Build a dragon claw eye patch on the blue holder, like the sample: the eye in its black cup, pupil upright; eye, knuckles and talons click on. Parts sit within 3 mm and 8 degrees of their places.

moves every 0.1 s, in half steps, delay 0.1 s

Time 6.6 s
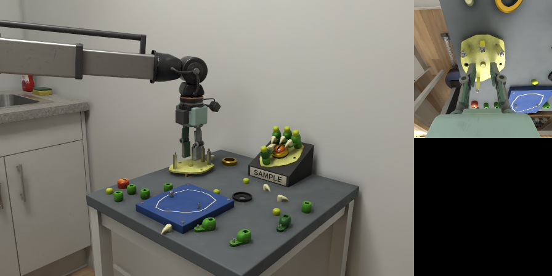C515 R492579497500600500575500433029e468520490

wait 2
R497518497500502500500
R496536494500504500500
R496534494
hold
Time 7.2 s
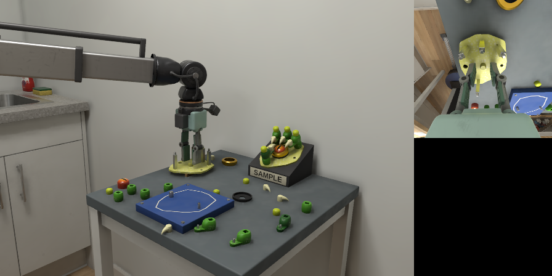C515 R491584496500600500574500432029e467524489

hold
hold
R500502500500500500470
hold
R500500500
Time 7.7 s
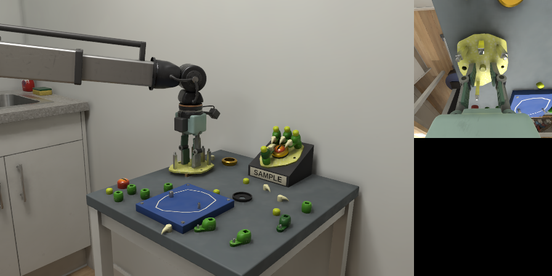C515 R491584496500600500573500432025e467524489

hold
hold
hold
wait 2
R500480483
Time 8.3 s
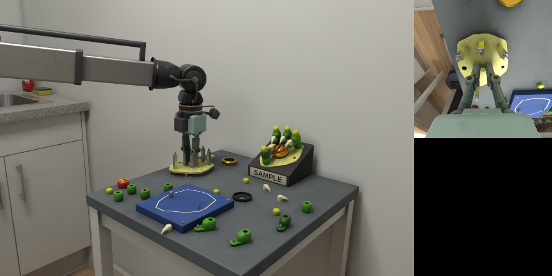C515 R491584496500600500573500432012e467524489

R500464457
R499458414
R498464377
R497476353500498500500
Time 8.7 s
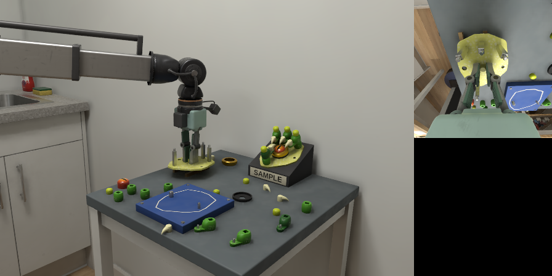C515 R491578484500600500573500432012e467519478

R496482344
R497486342
R497488342
R498492351
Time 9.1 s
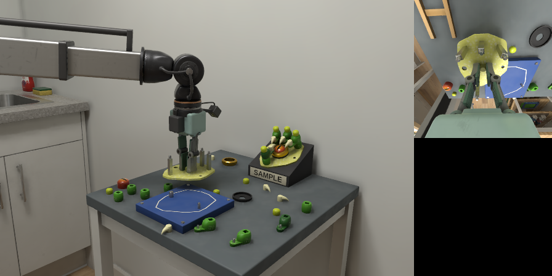C515 R490576457500600500574500433012e465517454

R498496366
R499508399
R500516429500498500500
R499516463
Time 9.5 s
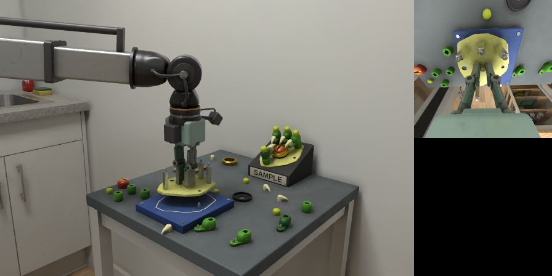C515 R490576437500600500574500433012e465517438

hold
R500504496
hold
hold
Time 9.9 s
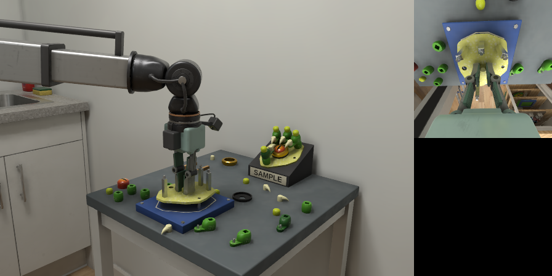C515 R490578435500600500575500433012e465518436

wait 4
R500502500
R502506501500502500500
R502510501
R502512501
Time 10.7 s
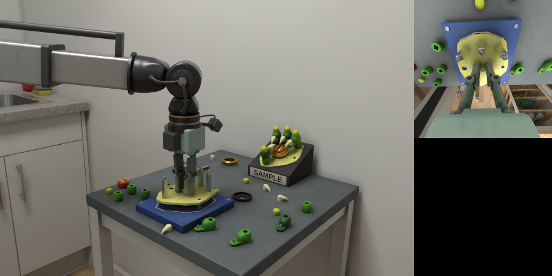C515 R490579435500600500574500433012e465519436

R500512500
R500512500
R500516500
R500512500
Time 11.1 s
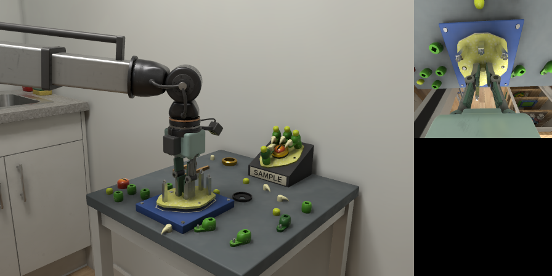C515 R490581435500600501574500433012e465521436

R500510500
hold
hold
hold
R500500500500500500510
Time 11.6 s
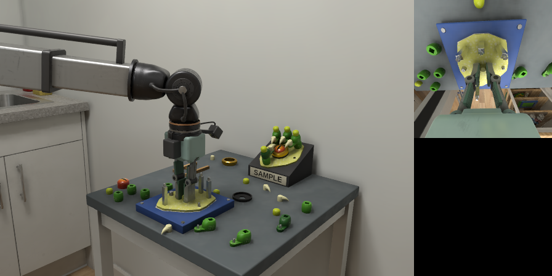C515 R490582435500600500574500433012e465522436

R500500500500500500509
hold
hold
R502486501
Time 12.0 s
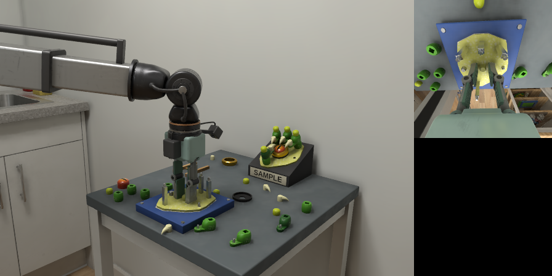C515 R490582435500600500574500433022e465522436

R502462501
R513430505500506500506
R531406514500514500500
R562416528500528500518
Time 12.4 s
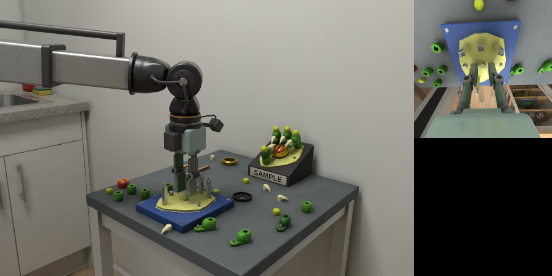C515 R491574436500600500573500431022e467514437

R590454544500542500500
R612500554499552502510
R619534557500554500500
R611556552500550500506
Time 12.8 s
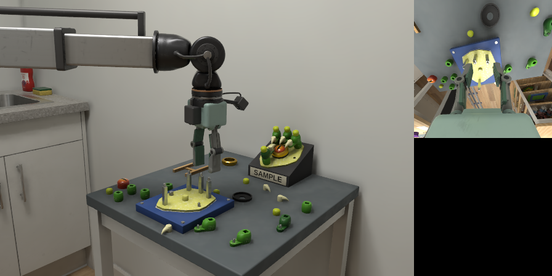C515 R507567443500600500554500416050e484511444

R590572544500542500500
R564574529500530500500
R537568516501518498500
R516548508
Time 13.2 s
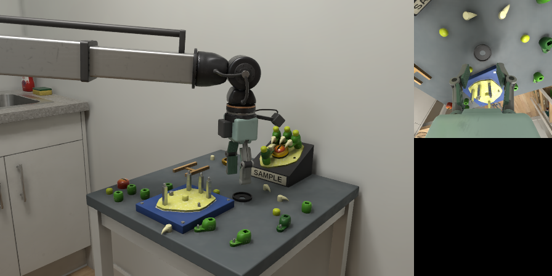C515 R522579450499600500533500405056e497521449

R505526504
R502510501500500500500
R500502500
hold
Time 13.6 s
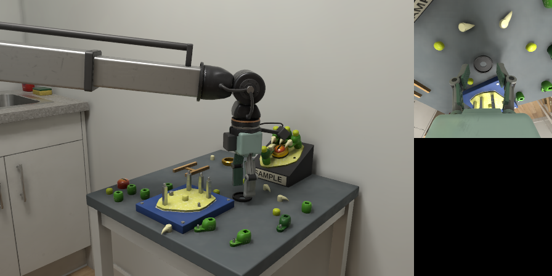C515 R523584451500600500530500405056e498524449

hold
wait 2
R498516499
R498530499
R498530499
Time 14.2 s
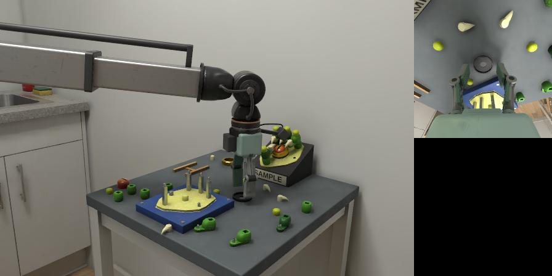C515 R523586451500600500531500405056e498526449

hold
hold
hold
R500500500500500500478
hold
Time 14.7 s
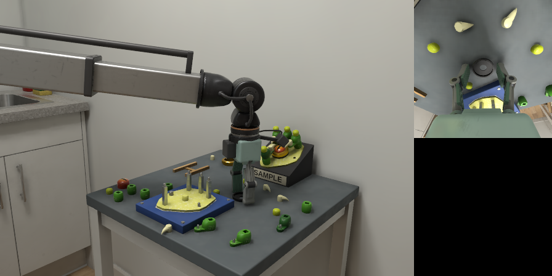C515 R523588451500600500531500405056e498528449

hold
hold
hold
hold
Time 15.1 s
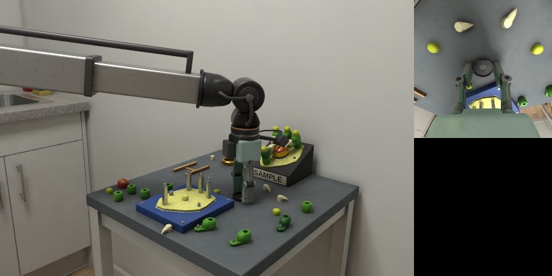C515 R523588451500600500531500405044e498528449

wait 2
R497474497
R490446494
R469414486
R444398474
R413404460
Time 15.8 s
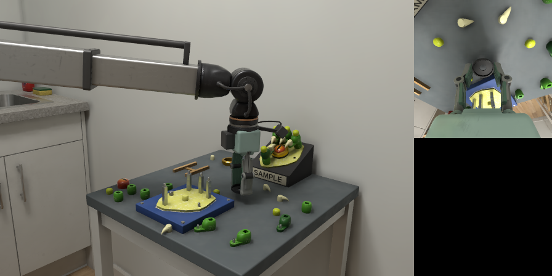C515 R520578449500600500531500405044e493517447

R391420449
R378452444
R380484445
R405530457
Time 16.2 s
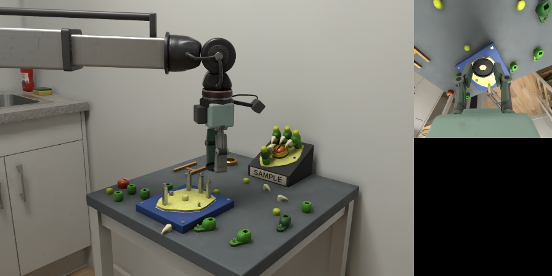C515 R501566441500600500531500405044e473508440

R437566469
R467578485
R485566494
R494540498
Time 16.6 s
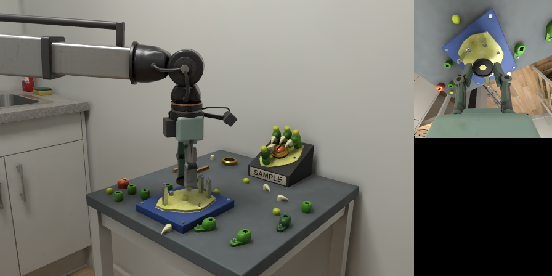C515 R490576436500600500531500405044e465518436

hold
hold
hold
hold
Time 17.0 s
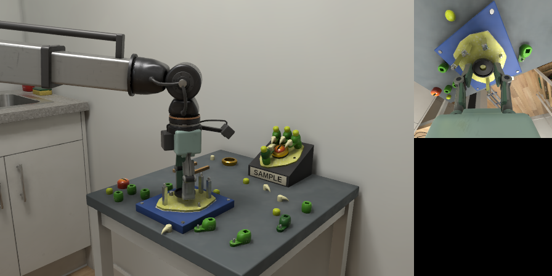C515 R490579435500600500531500405044e465520436

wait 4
R500502500
R502506501
R502510501
R502512501
R500512500
R500512500
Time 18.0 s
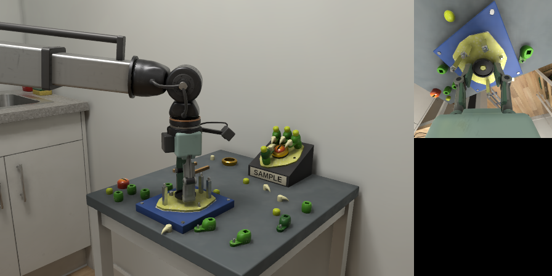C515 R490581436500600500531500405044e465521436

hold
R500506500
R500502500
hold
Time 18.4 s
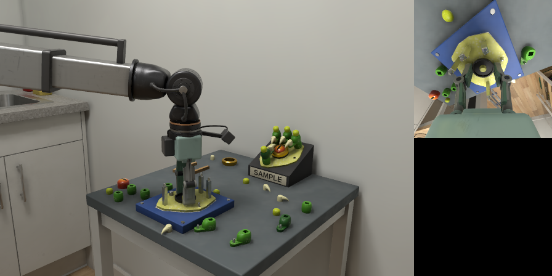C515 R490582436500600500531500405044e465522436

hold
R500500500500500500510
R500500500500500500506
hold
hold
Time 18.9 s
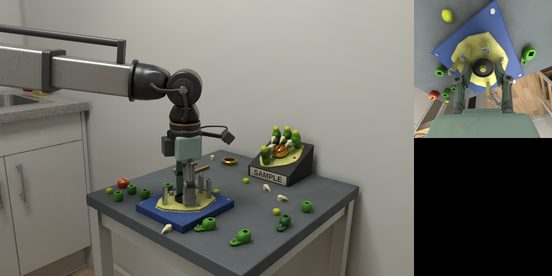C515 R490582436500600500531500405051e465522436

R499486502
R497462503
R478448517500506500500
R442452544500514500500
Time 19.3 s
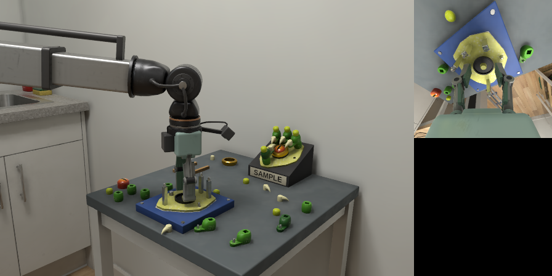C515 R489577436500600500530500405050e464518437

R410470570500522500495
R390488584500528500500
R384502588500530500493
R382510589500530500500
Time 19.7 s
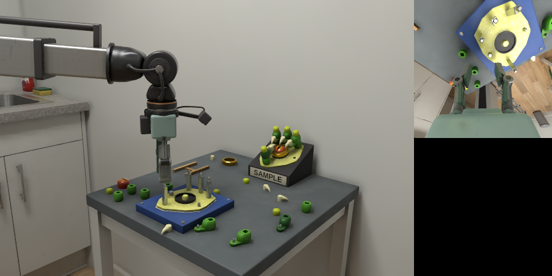C515 R473574449500600500515500401043e448515448

R387512587500530500500
R399516579500526500500
R420520563502522501500
R442526544502516501500
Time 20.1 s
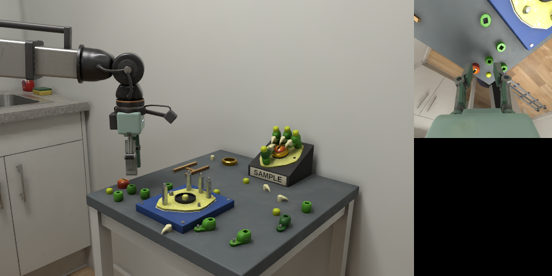C515 R455576463501600499499499400043e430517460

R466524526502510501497
R484516513
hold
hold
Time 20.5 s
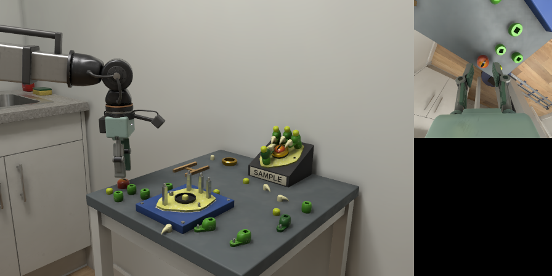C515 R450580467500600500495500400040e426520462

hold
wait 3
R501516498
R501530498
R501538498
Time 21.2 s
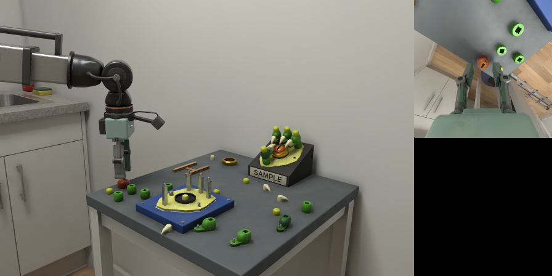C515 R450582467500600500495500400040e426521462

R500534500
R500522500
hold
hold
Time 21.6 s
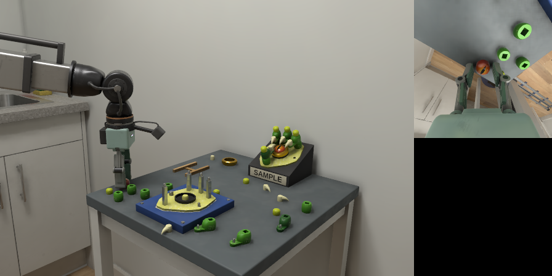C515 R450586467500600500495500400040e426525462

hold
R500500500500500500478
hold
hold
hold
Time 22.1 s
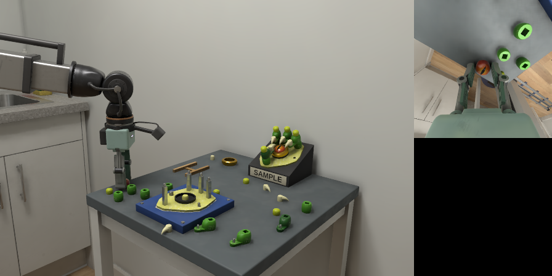C515 R450586467500600500495500400029e426525462

hold
hold
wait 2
R507476494500492500500
R518452486500482500500
